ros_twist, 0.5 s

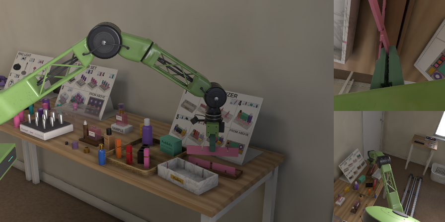R 1045 29 78, 0 0 -100, 18 98 0, 3. Base. Camera 832 -1494 745, 2 95 -31, 100 -2 0

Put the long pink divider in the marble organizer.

twist: {linear: {x: -0.055, y: -0.046, z: 0.034}, angular: {x: 0.00, y: 0.00, z: 1.17}}
gripper: {position: 0.000}
cmd_vel: {linear: {x: 0.000, y: 0.000}, angular: {z: 0.000}}
